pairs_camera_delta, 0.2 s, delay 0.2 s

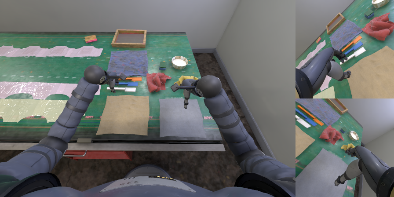R 181 -11 608, 0 58 82, 0 -82 58, 96, tips 15 -12 123, 21 106 124, 4 106 125, -13 107 122, -28 104 102. L -184 -62 676, 0 57 82, -2 82 -57, 39, tips 15 -21 124, 24 -75 126, 6 -74 125, -10 -40 66, -21 -39 59. Base. Head 0 55. Camera 1504, 0 -57 -82

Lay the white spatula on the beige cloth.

R: position x=+0 y=+0 z=+0 thumb thumb_x=+0 thumb_y=+0 thumb_z=+0 ring ring_x=+0 ring_y=+0 ring_z=+0 | L: position x=-2 y=-18 z=+42 rotation rx=+0.0 ry=+0.3 rz=+0.4 grip=-3 thumb thumb_x=+0 thumb_y=+0 thumb_z=+0 index index_x=+0 index_y=+4 index_z=+0 middle middle_x=+0 middle_y=+3 middle_z=+0 ring ring_x=+0 ring_y=+0 ring_z=+0 little little_x=+0 little_y=+0 little_z=+1
